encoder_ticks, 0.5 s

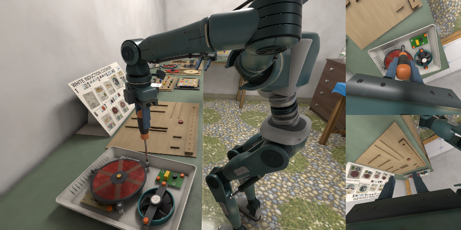R joints 93 46 -89 101 -53 61 -52, 444 -56 1022, -11 71 -70, -99 -15 -1, 46. L joints 45 126 -58 107 -68 77 65, 217 580 1000, 0 0 -100, -98 19 0, 29. Torso joints 365. Base. Camera -173 859 1275, 61 -64 -47, -73 -68 -1
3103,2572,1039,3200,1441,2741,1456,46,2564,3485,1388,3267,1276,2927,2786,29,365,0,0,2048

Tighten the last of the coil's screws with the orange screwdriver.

3102,2572,1039,3200,1441,2741,1455,46,2486,3509,1407,3264,1322,2877,3248,16,366,0,0,2048
